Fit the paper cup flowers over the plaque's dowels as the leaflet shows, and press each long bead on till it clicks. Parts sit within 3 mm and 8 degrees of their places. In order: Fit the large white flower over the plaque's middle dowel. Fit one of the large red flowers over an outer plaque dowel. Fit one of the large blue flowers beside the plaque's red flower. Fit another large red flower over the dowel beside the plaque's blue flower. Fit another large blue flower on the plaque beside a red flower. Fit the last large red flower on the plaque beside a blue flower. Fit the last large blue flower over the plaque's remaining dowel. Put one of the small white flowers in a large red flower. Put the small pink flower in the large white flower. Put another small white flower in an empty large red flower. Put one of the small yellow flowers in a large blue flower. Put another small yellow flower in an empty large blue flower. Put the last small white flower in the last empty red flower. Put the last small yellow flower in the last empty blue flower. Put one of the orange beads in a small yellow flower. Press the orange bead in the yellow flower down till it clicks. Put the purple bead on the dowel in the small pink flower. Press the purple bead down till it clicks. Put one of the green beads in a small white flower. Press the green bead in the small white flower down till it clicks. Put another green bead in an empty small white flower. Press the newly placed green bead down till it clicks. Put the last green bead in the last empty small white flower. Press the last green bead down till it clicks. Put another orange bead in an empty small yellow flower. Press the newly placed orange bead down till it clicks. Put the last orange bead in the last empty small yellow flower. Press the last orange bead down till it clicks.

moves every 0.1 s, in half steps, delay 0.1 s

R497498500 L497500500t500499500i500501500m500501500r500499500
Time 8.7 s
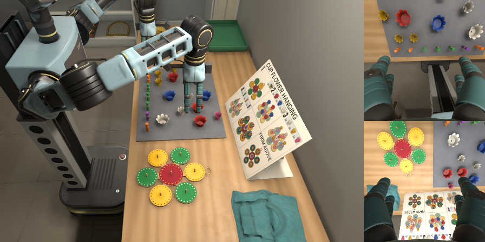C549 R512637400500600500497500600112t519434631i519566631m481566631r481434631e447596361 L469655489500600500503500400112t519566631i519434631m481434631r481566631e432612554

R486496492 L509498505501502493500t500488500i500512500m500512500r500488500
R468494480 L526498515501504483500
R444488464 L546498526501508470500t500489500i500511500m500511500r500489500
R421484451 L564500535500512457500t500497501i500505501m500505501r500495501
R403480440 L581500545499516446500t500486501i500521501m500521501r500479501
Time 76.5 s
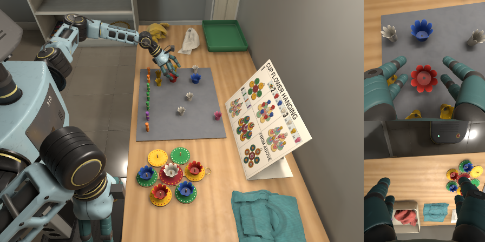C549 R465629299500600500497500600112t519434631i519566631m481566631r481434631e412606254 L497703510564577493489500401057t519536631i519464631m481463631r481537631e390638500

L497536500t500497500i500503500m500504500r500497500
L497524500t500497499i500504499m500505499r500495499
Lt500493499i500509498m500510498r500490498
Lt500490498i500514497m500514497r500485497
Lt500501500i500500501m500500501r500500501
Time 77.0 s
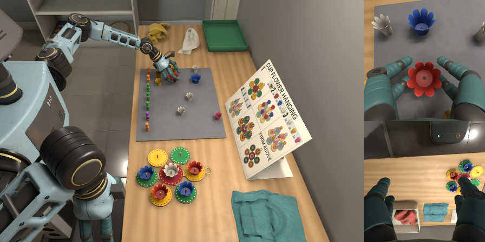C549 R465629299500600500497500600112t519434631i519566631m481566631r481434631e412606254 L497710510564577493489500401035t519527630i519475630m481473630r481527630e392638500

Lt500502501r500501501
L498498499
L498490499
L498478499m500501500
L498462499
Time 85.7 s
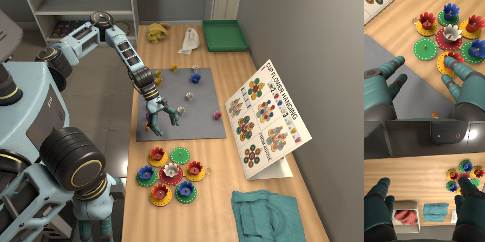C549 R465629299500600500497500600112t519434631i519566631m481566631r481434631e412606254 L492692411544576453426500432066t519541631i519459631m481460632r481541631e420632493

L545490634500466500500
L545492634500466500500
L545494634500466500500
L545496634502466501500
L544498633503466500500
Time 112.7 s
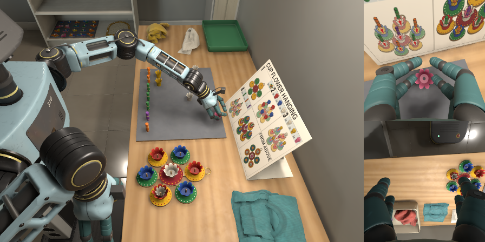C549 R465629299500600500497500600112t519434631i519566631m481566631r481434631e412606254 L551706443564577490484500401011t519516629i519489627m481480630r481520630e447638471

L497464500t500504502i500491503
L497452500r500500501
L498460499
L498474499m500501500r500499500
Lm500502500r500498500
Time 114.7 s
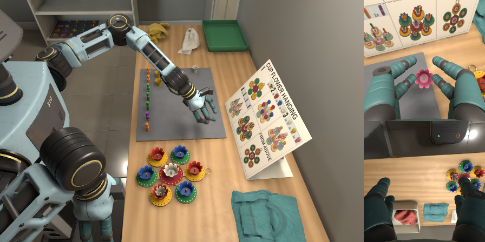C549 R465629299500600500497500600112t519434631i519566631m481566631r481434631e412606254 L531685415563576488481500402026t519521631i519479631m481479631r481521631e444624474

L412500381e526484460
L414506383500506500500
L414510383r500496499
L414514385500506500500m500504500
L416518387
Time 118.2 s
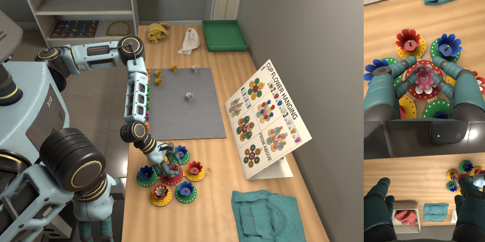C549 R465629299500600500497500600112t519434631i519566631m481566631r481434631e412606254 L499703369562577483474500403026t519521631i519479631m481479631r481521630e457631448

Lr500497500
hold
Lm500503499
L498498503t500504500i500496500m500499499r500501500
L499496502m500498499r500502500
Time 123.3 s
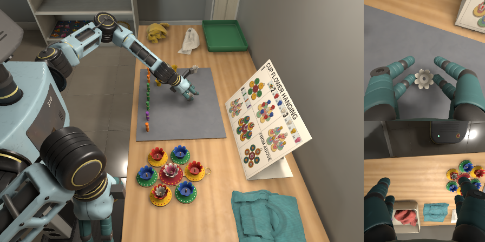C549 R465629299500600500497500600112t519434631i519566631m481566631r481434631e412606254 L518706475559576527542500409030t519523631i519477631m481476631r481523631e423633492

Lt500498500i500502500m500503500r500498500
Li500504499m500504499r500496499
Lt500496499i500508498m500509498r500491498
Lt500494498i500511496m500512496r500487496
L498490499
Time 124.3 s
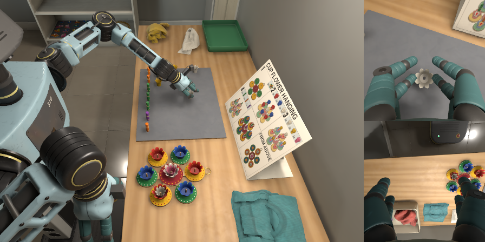C549 R465629299500600500497500600112t519434631i519566631m481566631r481434631e412606254 L518699475559576527542500409025t519521631i519480631m481478632r481522632e421631493

Lr500498500
Lm500502499
hold
Lr500498499
hold
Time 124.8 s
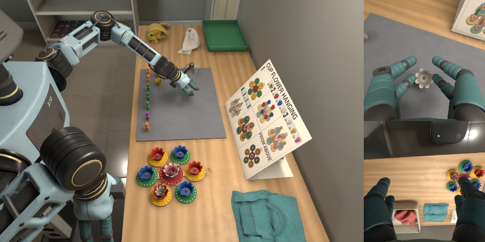C549 R465629299500600500497500600112t519434631i519566631m481566631r481434631e412606254 L518698475559576527542500409025t519521631i519479631m481478631r481522632e421631493

L498494499
L500478490500502500500m500502499e505488496
L500460477500504500500m500503499r500497499
L501450450500510500500
L500448424500514500500
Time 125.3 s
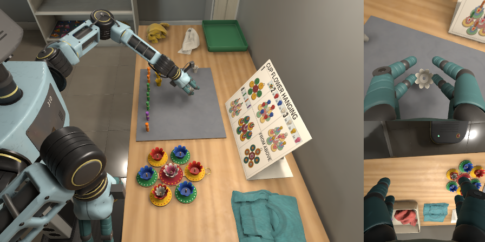C549 R465629299500600500497500600112t519434631i519566631m481566631r481434631e412606254 L518695473559576526540500409025t519521631i519479631m481478631r481522631e421630493

L501452397500520500500
L503460378500524500500
L503470366500526500500e547476468
L502476360500528500500m500503500e558476459
L501484359500528500500e560476453
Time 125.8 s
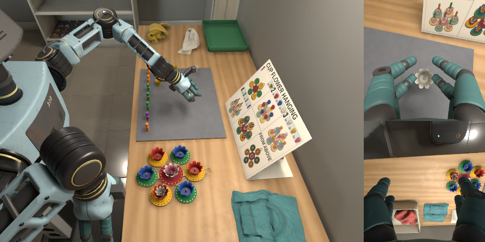C549 R465629299500600500497500600112t519434631i519566631m481566631r481434631e412605254 L520686449562576516525500403025t519521631i519479631m481478631r481521631e429625488

L502488357500528500500m500504500
L502494357500528500500
L502496357500528500500m500504499
L502500357500528500500r500497499
L500504356497530500500e560492425
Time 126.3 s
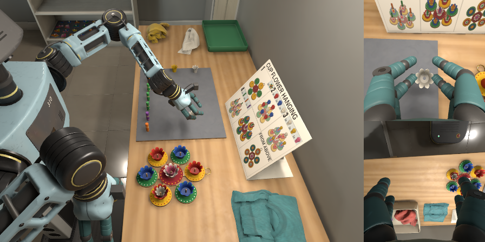C549 R465629299500600500497500600112t519434631i519566631m481566631r481434631e412606254 L521685420564576505507501400025t519521631i519479631m481479631r481522631e441622476

L502508357497530500500e557496423
L500512356497528500500r500496499
L501516359498528499500
L502520360498528499500
L501526369498526499500
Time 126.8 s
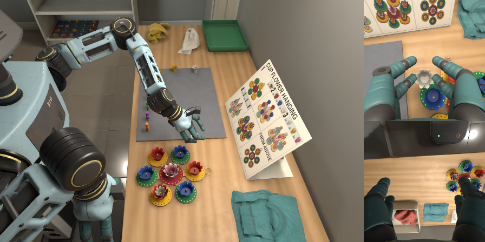C549 R465629299500600500497500600112t519434631i519566631m481566631r481434631e412605254 L521688391564577492487501401025t519521631i519479631m481479631r481522631e452623460

L500528383498524499500
L498534408498520499500
L499536433498514499500r500495500
L499526462
L499516484498504499500m500503498
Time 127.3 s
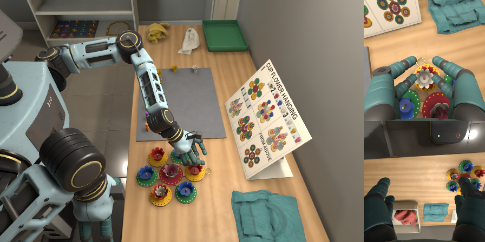C549 R465629299500600500497500600112t519434631i519566631m481566631r481434631e412605254 L522694373562577485476500403025t519521631i519479631m481479631r481521632e457628447

hold
Lr500496499
hold
L499498502r500496498
hold
hold
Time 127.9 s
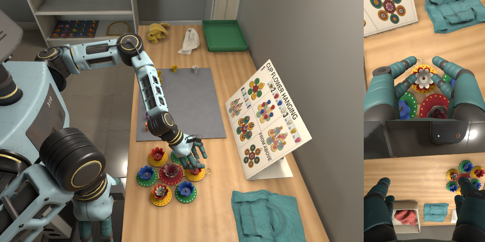C549 R465629299500600500497500600112t519434631i519566631m481566631r481434631e412606254 L522695372562577484475500403025t519521631i519479631m481479630r481521631e457628447

L498498503m500504500
hold
L499498504r500497499
hold
hold
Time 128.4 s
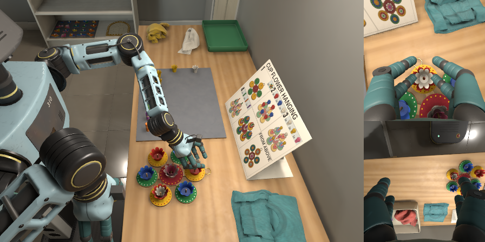C549 R465629299500600500497500600112t519434631i519566631m481566631r481434631e412606254 L522695372562577484475500403025t519521631i519479631m481479631r481521631e457628447

hold
L496506502
L496514502
L496522502e502508494
L498522503e503504490
L498520503e502508494
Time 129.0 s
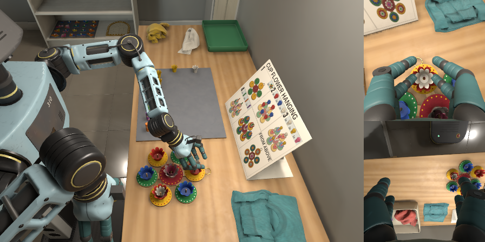C549 R465629299500600500497500600112t519434631i519566631m481566631r481434631e412606254 L522697372562577484475500403025t519521631i519479631m481479631r481521631e457629447

L497518500e502510494
L496520502
L497520500
L499520502
L499516502m500504499
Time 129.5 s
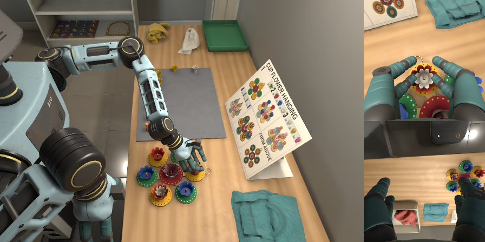C549 R465629299500600500497500600112t519434631i519566631m481566631r481434631e412606254 L522702372562577484475500403025t519521631i519479631m481479631r481521631e458631446

hold
hold
hold
L496500502r500497500
hold
hold
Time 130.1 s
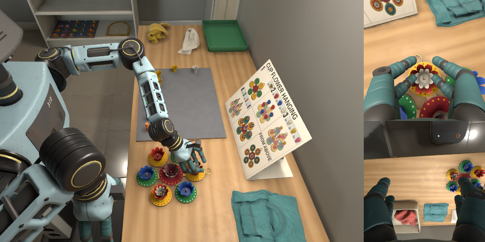C549 R465629299500600500497500600112t519434631i519566631m481566631r481434631e412606254 L522703372562577484475500403025t519521631i519479631m481479631r481521631e458632446

L499500502
Lt500504500i500496500m500500499r500502499
L499498502m500499499r500503499
L499494502t500505500i500495500m500497499r500505499
L499488502t500507500i500493500m500491500r500510500
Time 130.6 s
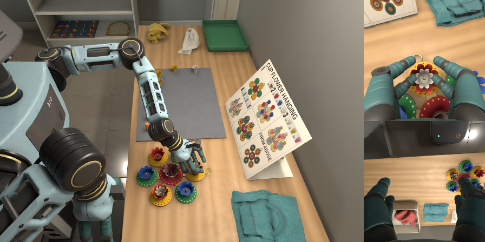C549 R465629299500600500497500600112t519434631i519566631m481566631r481434631e412606254 L522703372562577484475500403032t519524631i519476631m481479630r481522630e458632446

L496480505i500494500m500491500
L490466523500498500500m500493501r500505501
L483452548500494500500m500497501
L473450580500490500500
L464454609500488500500i500499500
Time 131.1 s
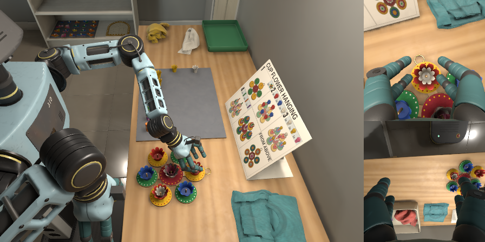C549 R465629299500600500497500600112t519434631i519566631m481566631r481434631e412606254 L521699375563576484476500403044t519530631i519470631m481470631r481531631e457629449

L457464627502484501500e451472602
L453474636502482501500e441474606
L452480640502482501500e432482604
L452484640502482501500e422490604
L451488642502482501500e414498598
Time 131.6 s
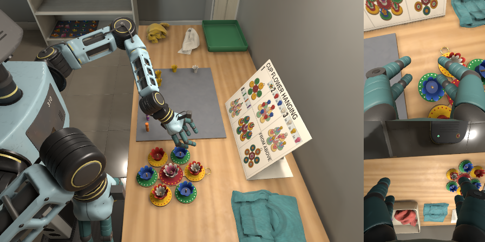C549 R465629299500600500497500600112t519434631i519566631m481566631r481434631e412606253 L513692398564576491485500401045t519530631i519470631m481469631r481531631e447624469

L451492642502482501500
L451494642500482500500
L451496642499482502500
L449498640500482503500
L449500640502482501500
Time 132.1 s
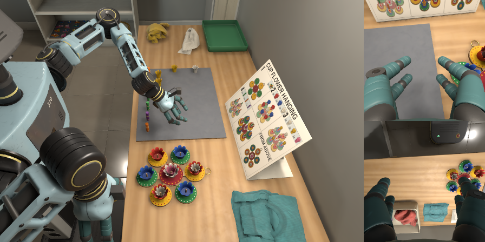C549 R465629299500600500497500600112t519434631i519566631m481566631r481434631e412606254 L503690429565576498498500400045t519530631i519470631m481469631r481531631e422627491

L449502640502480501500
L451504642502480501500
L451504642502480501500
L451506642500482500500
L451508642500482500500
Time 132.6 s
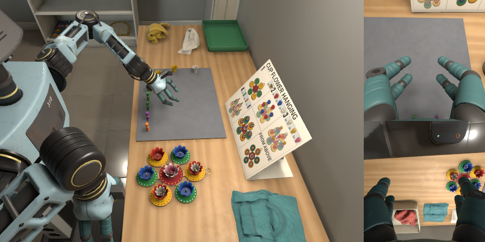C549 R465629299500600500497500600112t519434631i519566631m481566631r481434631e412606254 L494690457564577506510500400045t519530631i519470631m481469631r481531631e396637499

L451512642502482501500
L451514642503482500500
L450516639502482501500
L452518630501482498500e424524481
L456522618500484500500e441522482
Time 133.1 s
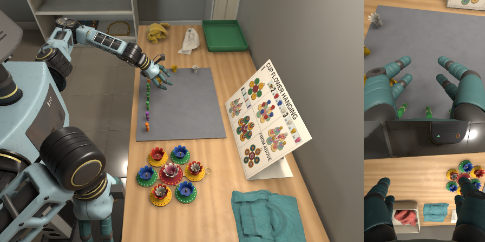C549 R465629299500600500497500600112t519434631i519566631m481566631r481434631e412606254 L485693485563577514521500402045t519530631i519470631m481469631r481531631e375643498

L464526596500486500500
L475530572502490501500
L484522543
hold
L494504508
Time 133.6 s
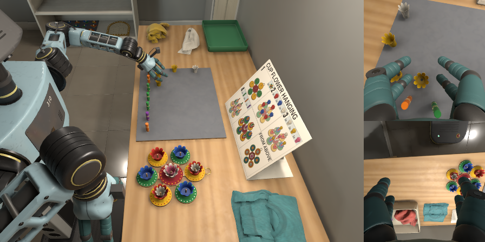C549 R465629299500600500497500600112t519434631i519566631m481566631r481434631e412605254 L479698501561577518528500404045t519530631i519470631m481469631r481531631e370645496

hold
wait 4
L500498497
hold
L500500497
hold
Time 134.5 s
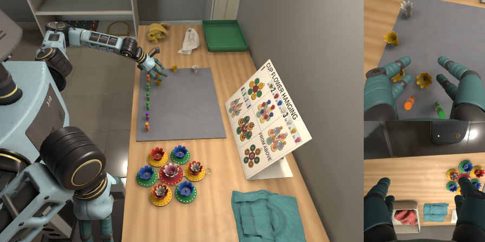C549 R465629299500600500497500600112t519434631i519566631m481566631r481434631e412605254 L479698502561577519529500404045t519530631i519470631m481469631r481531631e370645496

hold
hold
L494516498
L492534497500500497500t500495500i500505500m500505500r500495500
L492544497
L494542498t500495500i500505500m500505500r500494500
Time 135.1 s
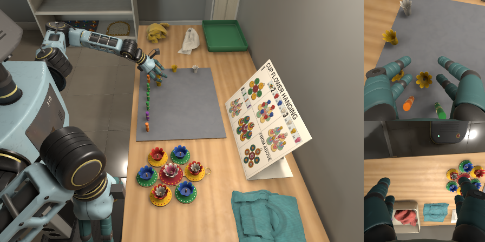C549 R465629299500600500497500600112t519434631i519566631m481566631r481434631e412605254 L479701501562577519529500404041t519528631i519471631m481471631r481529631e370645496

L496528499t500499500i500501500m500502500r500498500
Lt500495499i500506499m500507498r500493498
Lt500498500i500503500m500503500r500498500
Lt500496499i500505499m500505499r500494499
Lt500494499i500509498m500509498r500490498
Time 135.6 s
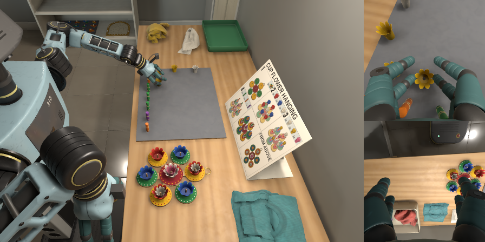C549 R465629299500600500497500600112t519434631i519566631m481566631r481434631e412605254 L478706501562576519529500404030t519523631i519477631m481477631r481523631e370645496

Lt500492497i500512496m500513496r500487496
Lt500494498
L498496499t500503501i500495502m500500501r500500501
L498490499m500500501r500501501
L498480499t500505502
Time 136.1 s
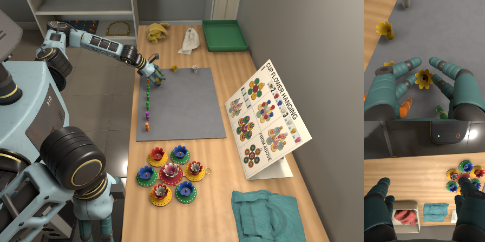C549 R465629299500600500497500600112t519434631i519566631m481566631r481434631e412605254 L478706501562576519529500404017t519518630i519485629m481478631r481521631e370645496

L498464499
L498452499e491508495
L497460500e492504497
L498474499r500499499e497506498
Lm500502499r500498499
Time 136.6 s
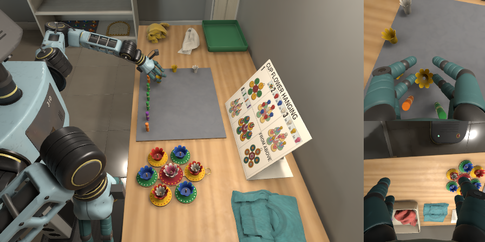C549 R465629299500600500497500600112t519434631i519566631m481566631r481434631e412605254 L478699501562576519529500404026t519521631i519479631m481478632r481522632e369645495

hold
hold
hold
L504480488m500502500
L512464474500502500500r500498500
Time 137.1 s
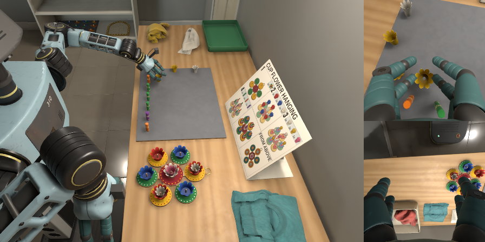C549 R465629299500600500497500600112t519434631i519566631m481566631r481434631e412605254 L478698501562576519529500404026t519521631i519479631m481478631r481522631e369645495

L528454448500506500500m500503500
L540454425500508500500
L553458402500512500500m500503499r500497499
L560464384500514500500
L561470373500514500500
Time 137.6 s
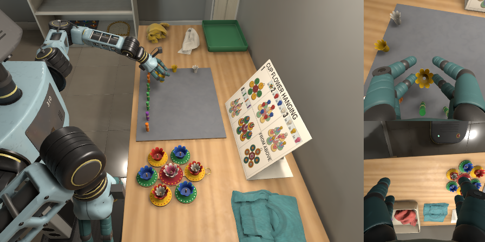C549 R465629299500600500497500600112t519434631i519566631m481566631r481434631e412605254 L486690489563576516524500403026t519521631i519479631m481479631r481522631e379642498

L560476367500514500500r500497499
L557482362500516500500
L555484361500516500500
L552488358498516499500e627458480
L548490357498516499500r500497499e627452470
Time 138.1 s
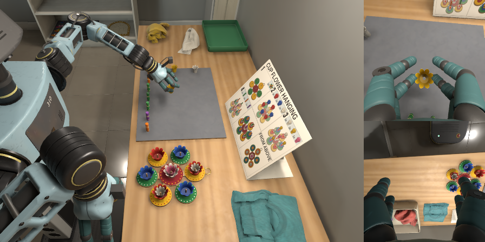C549 R465629299500600500497500600112t519434631i519566631m481566631r481434631e412605254 L498686462563577510515501401026t519521631i519479631m481479631r481521631e402634499

L545492358498516499500m500503499
L540494357500516500500
L536496356500516500500r500497500
L533498353500516500500
L530500354498516499500r500496500
